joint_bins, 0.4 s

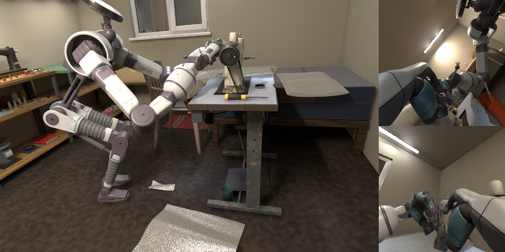R joints 77 35 -32 112 53 -24 27, 831 -9 926, 43 79 -45, 61 12 78, 23, tips 23 28 133, 25 88 135, 9 54 93. L joints 92 15 -20 74 121 -93 -78, 800 -1 921, -9 -83 -56, 45 47 -76, 4, tips 24 -39 134, 27 -73 136, 9 -56 78. Torso joints 216. Base. Camera 557 -1592 1132, 4 92 -39, 99 -7 -8

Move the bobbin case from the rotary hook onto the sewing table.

128 128 128 128 128 128 128 50 128 127 129 128 128 128 128 128 128 128 128 128 128 128 128 128 0 128 128 128 128 128 128 128 128 128 128 128 128 128
